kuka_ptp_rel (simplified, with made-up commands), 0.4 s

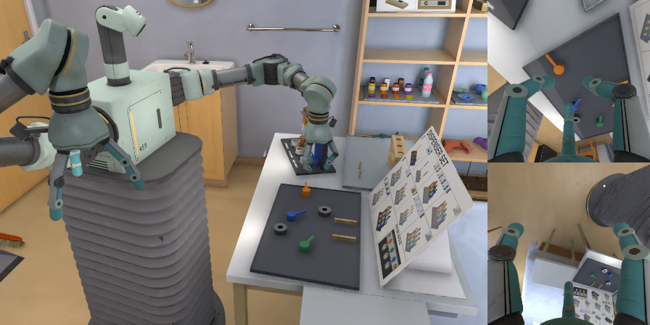R joints 169 73 -126 113 -130 165 57, 279 -419 1175, 0 0 -100, 0 100 0, 142, tips 0 -82 147, 71 41 147, -71 41 147. L joints 97 41 -95 91 -120 109 25, 540 240 933, 0 1 -100, 98 17 0, 51, tips 0 33 146, 29 -17 147, -29 -17 146. Torso joints 316. Base. Camera 764 -868 1537, -35 81 -47, 93 38 -2

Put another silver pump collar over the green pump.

R: PTP_REL {A1 0.09, A2 0.01, A3 0.00, A4 0.07, A5 0.00, A6 0.07, A7 0.02}
L: PTP_REL {A1 -7.12, A2 -10.91, A3 2.11, A4 -12.51, A5 -3.33, A6 -3.45, A7 16.87}
L: GRIP(51.2)
